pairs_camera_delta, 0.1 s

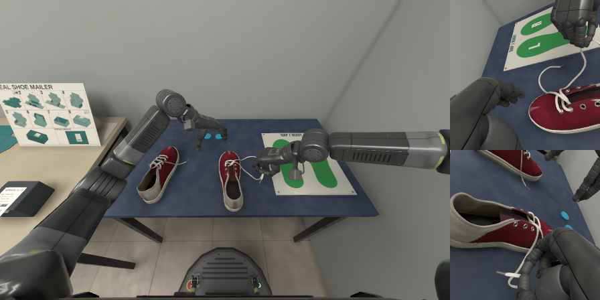R 146 89 579, 1 67 74, -86 -37 34, 0, tips 18 38 107, 19 51 108, 7 44 68, -10 41 60, -21 40 55. L -51 -26 597, 4 71 70, -89 35 -31, 96, tips 15 12 123, 21 -105 124, 4 -106 125, -12 -106 121, -28 -104 102. Base. Head 0 46. Camera 602, 0 -66 -76

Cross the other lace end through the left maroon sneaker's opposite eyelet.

R: position x=-29 y=-37 z=+18 rotation rx=+4.4 ry=+2.8 rz=+0.2 thumb thumb_x=+0 thumb_y=+4 thumb_z=-2 index index_x=+1 index_y=-3 index_z=-2 middle middle_x=+0 middle_y=+0 middle_z=-1 ring ring_x=+0 ring_y=+0 ring_z=-1 little little_x=+0 little_y=+0 little_z=+0 | L: position x=+0 y=+0 z=+0 rotation rx=+0.0 ry=+0.0 rz=-0.1 thumb thumb_x=+0 thumb_y=+0 thumb_z=+0 index index_x=+0 index_y=+0 index_z=+0 middle middle_x=+0 middle_y=+0 middle_z=+0 ring ring_x=+0 ring_y=+0 ring_z=+0 little little_x=+0 little_y=+0 little_z=+0 | base forward=+0 left=+0 turn_left=+0.0
